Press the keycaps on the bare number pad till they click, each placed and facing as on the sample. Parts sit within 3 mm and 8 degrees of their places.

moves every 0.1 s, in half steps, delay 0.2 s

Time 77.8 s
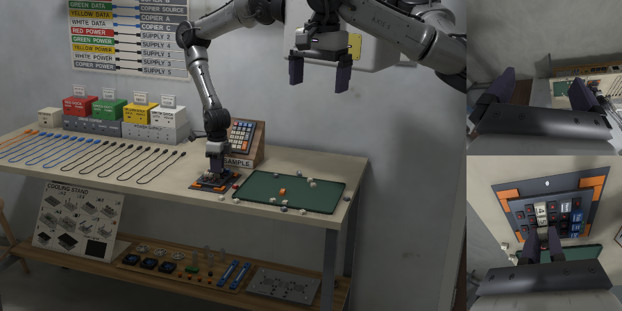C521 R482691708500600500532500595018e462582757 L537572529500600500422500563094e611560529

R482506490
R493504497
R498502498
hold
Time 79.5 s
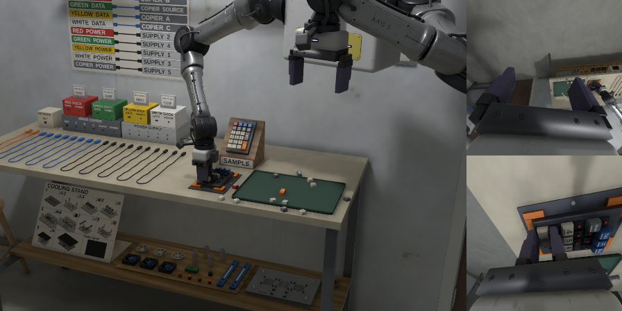C521 R473696703500600500536500593027e462586754 L537572529500600500422500563094e611560529

R501484504
R504482516
R510486525
R509498521
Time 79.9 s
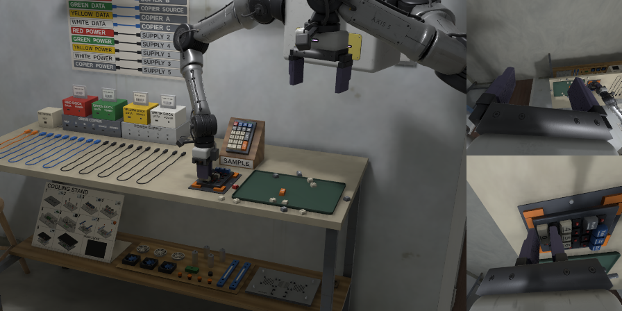C521 R473693704500600500536500593022e461585754 L537572529500600500422500563094e611560529

R503508508
R502516500
R502516498
R500510500
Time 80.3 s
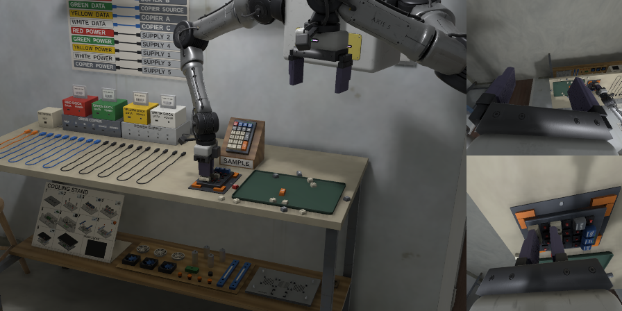C521 R475694707500600500536500593022e461582755 L537572529500600500422500563094e611560529

hold
hold
R500494500500500500505
R504482499500498500500
R520478499500486500500
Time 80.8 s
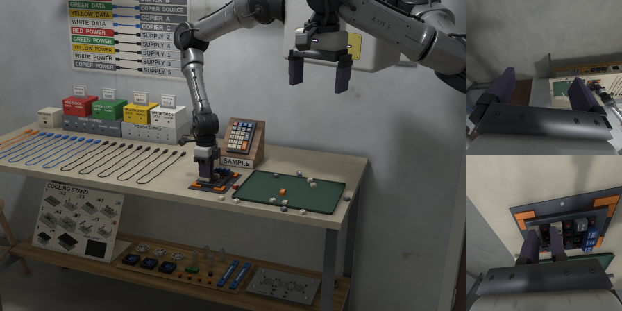C521 R475694707500600500536500593022e461584755 L537572529500600500422500563094e611560529

R544482498500470500500
R580488494500448500500
R606492493500430500500
R622496492500420500500
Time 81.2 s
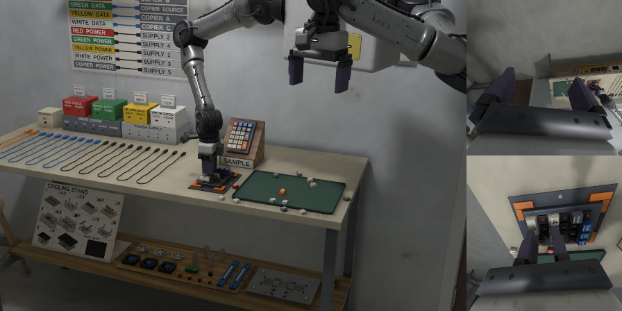C521 R479691707500600500526500597027e461582756 L537572529500600500422500563094e611560529

R626500494500416500500
R630500493500412500500e539564490
R630500491500414500500
R628500490500414500500
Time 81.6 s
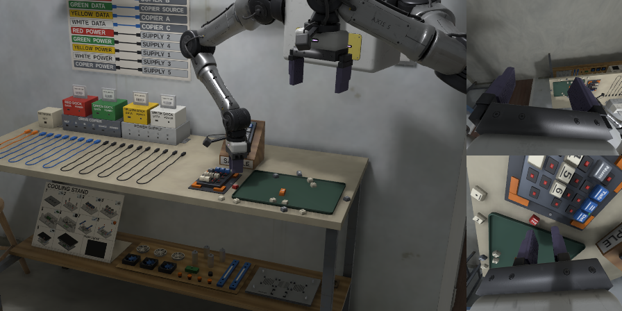C521 R504690705500600500470500595027e468591757 L537572529500600500422500563094e611560529

R628500492502414500500
R628500492502414500500
R626502492500414500500e561572463
R622506494500418498500e560568455
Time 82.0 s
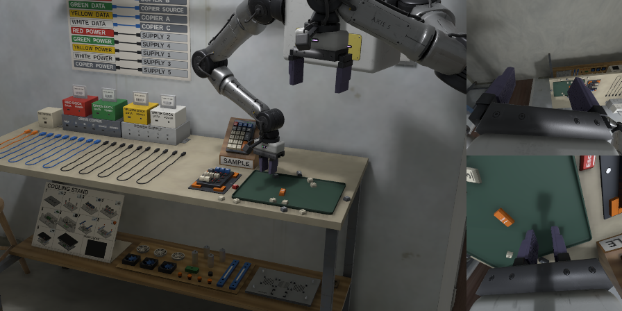C521 R532689703500600500418500557027e479606753 L537572529500600500422500563094e611560528

R612512494500424498500
R590518493500438500500
R566524494500454500500
R540524498502472500500
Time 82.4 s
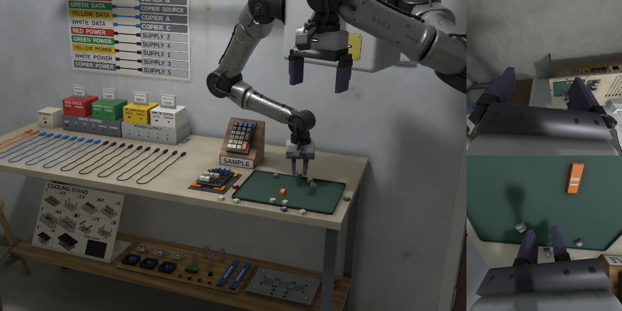C521 R558691702500600500400500500027e492621744 L537572529500600500422500563094e611560529

R522520501502486500500
R510510501
R502504500
R500500500500500498500
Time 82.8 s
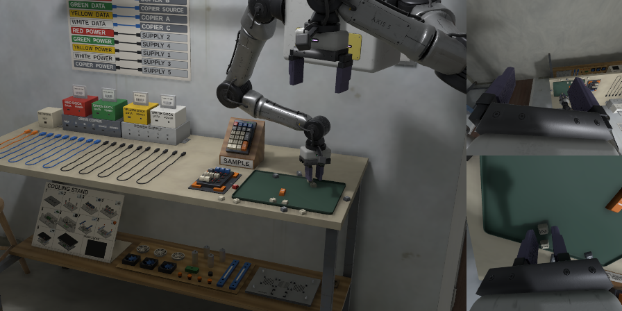C521 R568696701499600500403500476027e499627739 L537572529500600500422500563094e611560529

hold
R500500500500500500500
hold
hold
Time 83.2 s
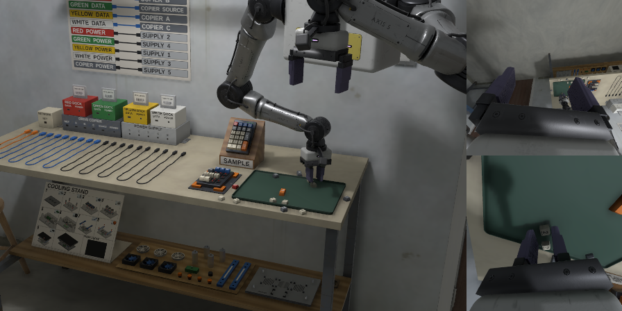C521 R568696701500600500403500475027e499627739 L537572529500600500422500563094e611560529

hold
R498512500
R498522500
R498526500500498500500
R500522500
R500514500
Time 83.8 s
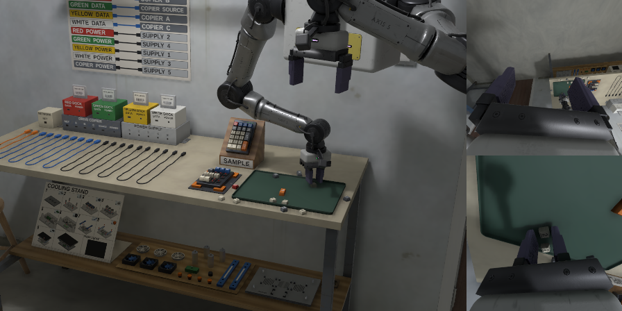C521 R568699701500600500403500475027e500627738 L537572529500600500422500563094e611560529

R500504500500500500488
hold
hold
hold
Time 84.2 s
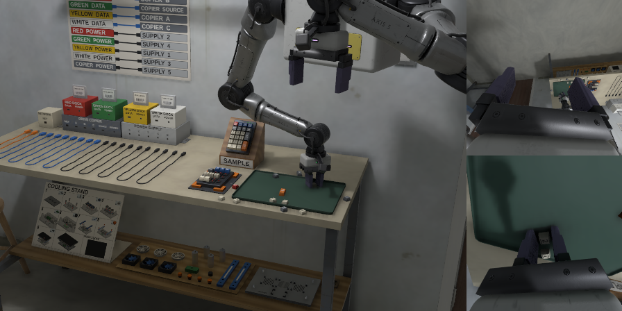C521 R568702701500600500403500474027e500628738 L537572529500600500422500563094e611560529

hold
R500488500
R496472501500502500496e490496503
R478462501500516500500e478486515
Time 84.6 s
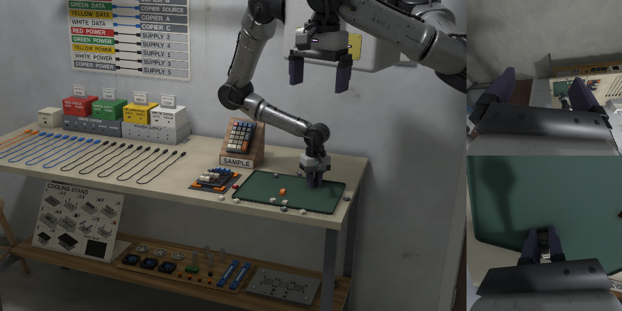C521 R568702701500600500403500474018e500628738 L537572529500600500422500563094e611560529

R456458502500532500500e466472529
R424464507500552500500e451454541
R398472509500568500500e440440549
R382486507500580500500e434434548
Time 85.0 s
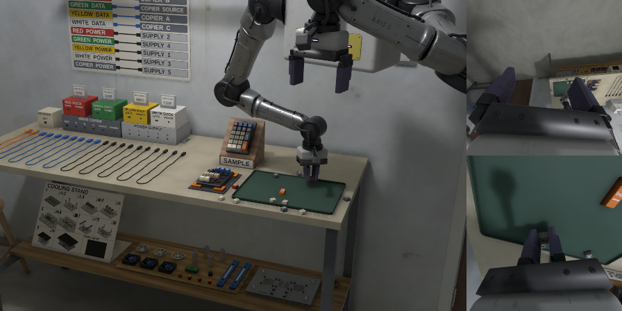C521 R564694701500600500401500486018e496625741 L537572529500600500422500563094e611560529

R376496506500586502500e437432539
R376500506500588502500e440430533
R376500508498586500500e443428528
R376500508498586500500e447430522
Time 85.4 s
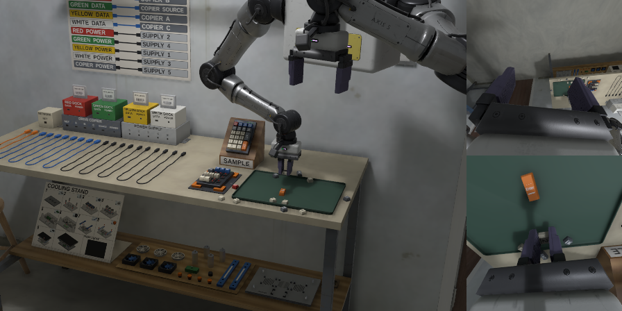C521 R540690703500600501409500542018e482611751 L537572529500600500422500563094e611560529

R374500508500588500500
R374500508500588500500
R376500508500586500500
R380502507500582502500
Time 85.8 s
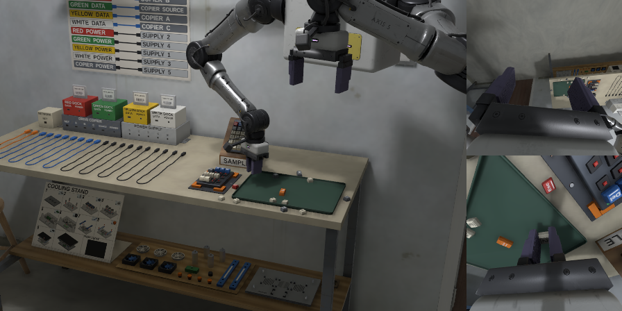C521 R513690705500600500453500588018e471596756 L537572529500600500422500563094e611560529

R390504506500576502500
R414508506500560500500
R436508505500544500500
R460508502500528500500
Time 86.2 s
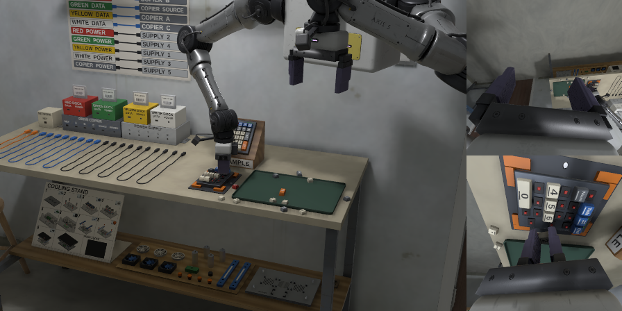C521 R487691706500600500513500599018e464585757 L537572529500600500422500563094e611560529

R478506501500516500500
R492504499
R498502500
hold
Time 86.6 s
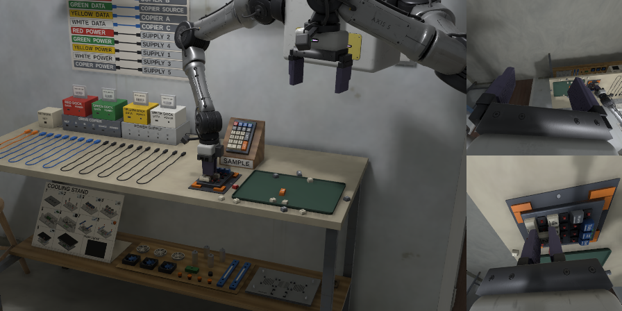C521 R477692707500600500536500593018e462583756 L537572529500600500422500563094e611560529

hold
hold
R500504500
R500508500
R500508500
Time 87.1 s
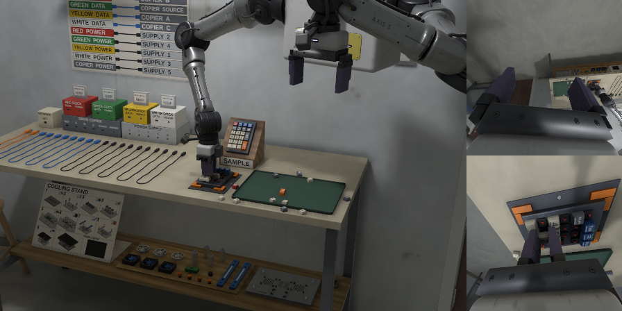C521 R477693707500600500537500593018e462583756 L537572529500600500422500563094e611560529

R500506500500500500515
R500502500500500500504
hold
hold
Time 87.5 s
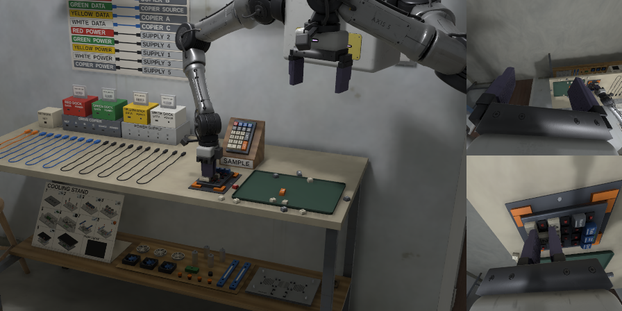C521 R477694707500600500537500593018e463584756 L537572529500600500422500563094e611560529

R499498496
R496492484
R490486475
R491494479
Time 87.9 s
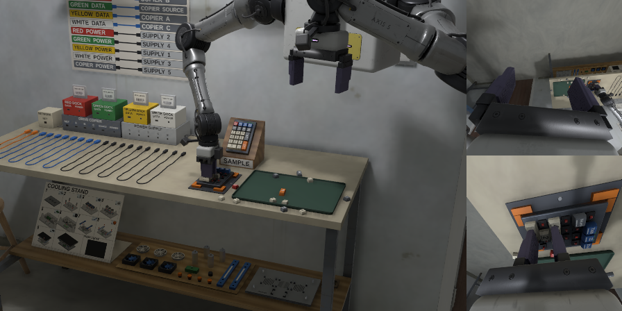C521 R477694706500600500537500593022e463584756 L537572529500600500422500563094e611560529

R497508492e497508492
R502516500
R500514500
R500508500
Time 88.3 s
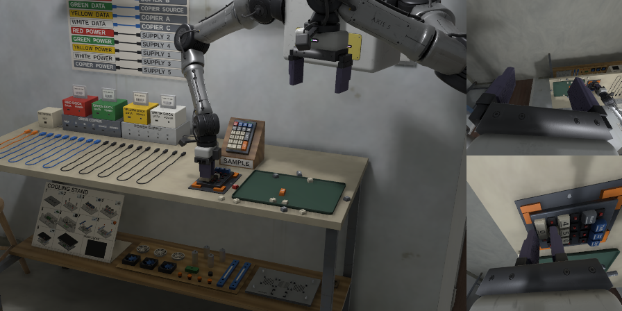C521 R476694703500600500537500593022e462585755 L537572529500600500422500563094e611560529

hold
hold
R500494500500500500505
R504482499500498502500
R520478495498484502500
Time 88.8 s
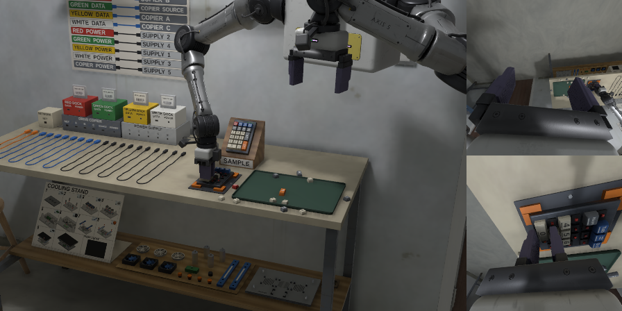C521 R476694703501600500537499593022e462586754 L537572529500600500422500563094e611560529

R543482490498468500500
R578488479500444498500
R603492471500424500500
R616496467500414500500
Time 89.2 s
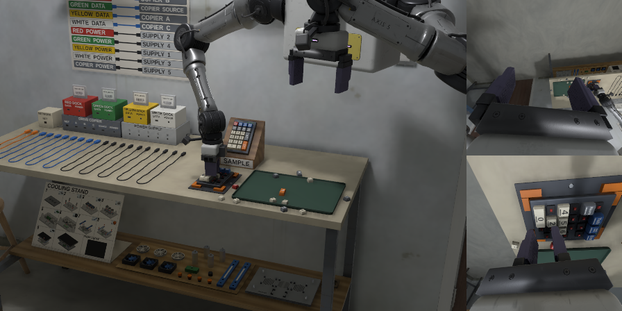C521 R482690702500600500520500598027e462585755 L537572529500600500422500563094e611560529

R623500468500410500500
R624500466500406500500e538576470
R626500466500406500500e539578460
R618506467500412500500
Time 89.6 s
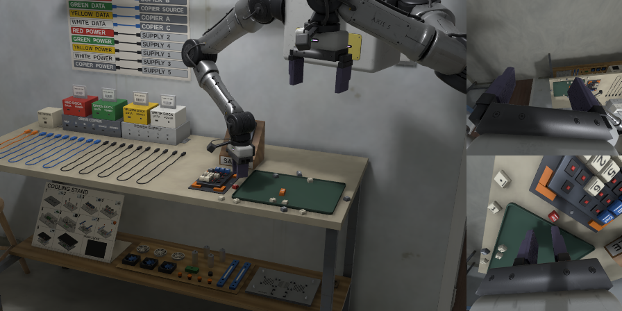C521 R507690695500600500457500590027e468597752 L537572529500600500422500563094e611560529

R609512470500418500500
R588518477500434500500
R564524483502452500500
R539524490502470500500
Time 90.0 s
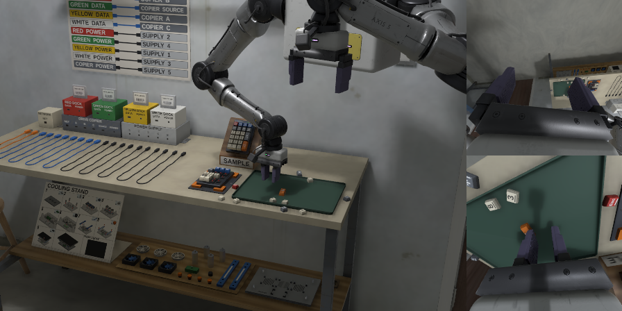C521 R532691688500600499412500547027e477613744 L537572529500600500422500563094e611560529

R521520495500484500500
R508510499
hold
R500500500500500498500
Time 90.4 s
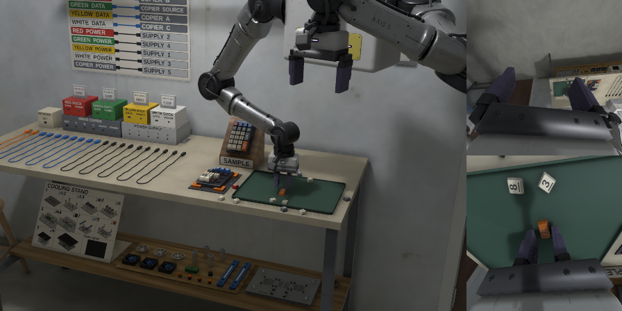C521 R539696686499600500404499528027e483621738 L537572529500600500422500563094e611560529

hold
hold
hold
R498512500
R498524500
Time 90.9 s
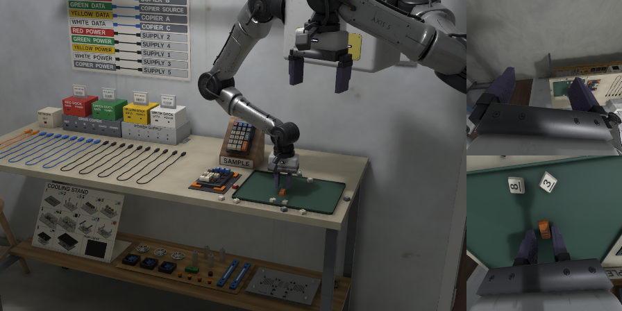C521 R540696686500600500404500528027e483621738 L537572529500600500422500563094e611560529

R500528500500498500500
R502522500
R500512500e499504492
R500506500500500500487
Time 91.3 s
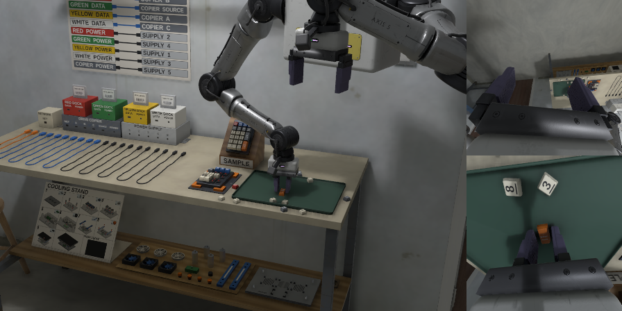C521 R539700686500600500404500528027e484622737 L537572529500600500422500563094e611560529

hold
hold
hold
hold
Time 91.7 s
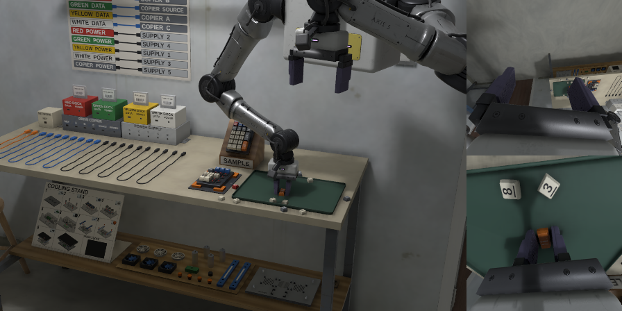C521 R539702686500600500404500527026e484622736 L537572529500600500422500563094e611560529

hold
R500496502
R500486502
R498474500500498500500
R488462502500486500500
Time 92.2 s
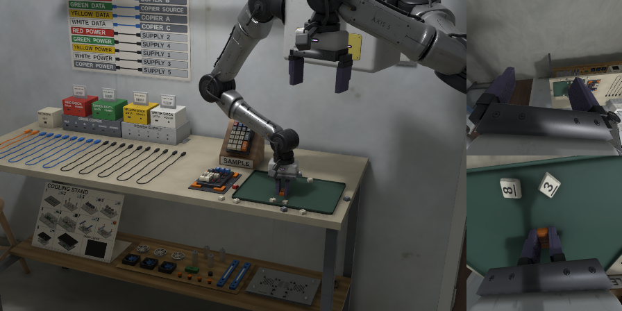C521 R540702686500600500404500527018e484622736 L537572529500600500422500563094e611560529

R479458505500468500500
R465464509500444502500
R453472513500426502500e435464483
R445484514500414500500
